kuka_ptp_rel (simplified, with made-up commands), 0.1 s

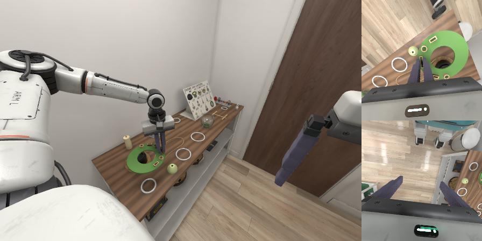R joints 145 21 -115 101 -41 82 -115, 366 -70 376, 0 0 -100, 0 100 0, 128. L joints -33 116 19 111 105 -68 94, 398 397 164, 0 0 -100, -90 43 0, 10. Torso joints 398. Base. Head 40 32. Camera 139 57 589, 65 55 -53, 64 -77 0

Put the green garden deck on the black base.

R: PTP_REL {A1 -0.03, A2 0.10, A3 -0.04, A4 0.02, A5 -0.04, A6 0.00, A7 -0.07}
L: PTP_REL {A1 1.95, A2 -3.18, A3 -1.89, A4 0.77, A5 -2.52, A6 -1.16, A7 -8.68}
L: GRIP(0.0)
